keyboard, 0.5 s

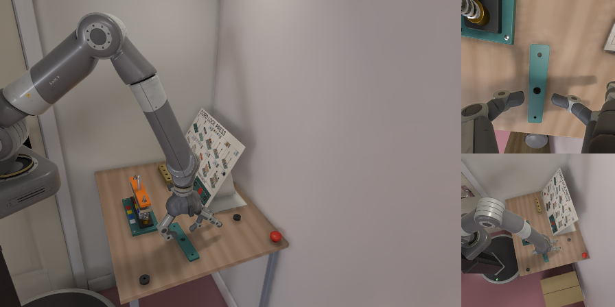R -99 727 783, 1 100 1, 84 -1 55, 46, tips 0 -36 158, 30 124 157, 0 34 160, -30 125 157. Base. Camera 1543, 4 46 89, 100 -9 0

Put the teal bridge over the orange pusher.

> d1 f4 s1 e1
